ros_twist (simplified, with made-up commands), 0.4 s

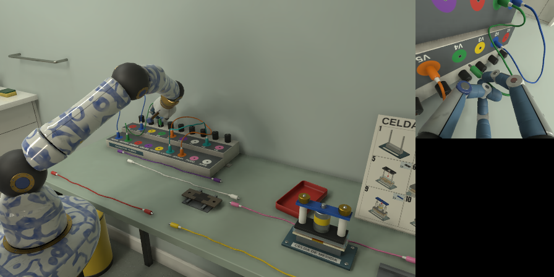R 724 164 134, 39 67 -63, 32 54 78, 8, tips 0 21 117, 7 -1 142, -8 -1 142. Base. Camera -261 -752 626, 75 52 -41, 55 -83 -5

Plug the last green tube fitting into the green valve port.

twist: {linear: {x: 0.006, y: 0.001, z: -0.068}, angular: {x: 0.00, y: 0.00, z: 0.00}}
gripper: {position: 0.006}
thumb: {thumb_x: 0.000, thumb_y: 0.000, thumb_z: 0.000}
index: {index_x: 0.000, index_y: 0.000, index_z: 0.000}
middle: {middle_x: 0.000, middle_y: 0.000, middle_z: 0.000}
cmd_vel: {linear: {x: 0.000, y: 0.000}, angular: {z: 0.000}}
